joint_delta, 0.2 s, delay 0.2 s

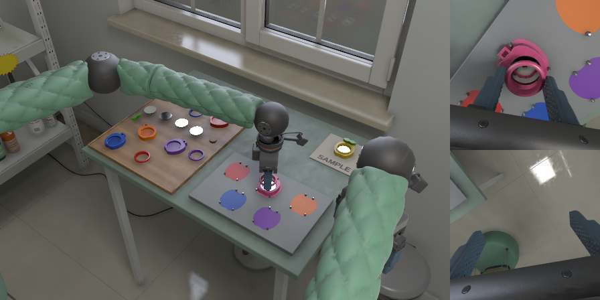R joints 108 66 -94 93 98 -102 28, 774 -524 269, 0 0 -100, 0 -100 0, 110. L joints 88 11 -90 74 88 -88 21, 877 -129 58, 0 0 -100, -67 -74 0, 49. Torso joints 531. Camera 274 -821 995, 41 62 -67, 82 -57 -2

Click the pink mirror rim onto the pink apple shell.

R500500500499500500499500 L496499499498497503499496
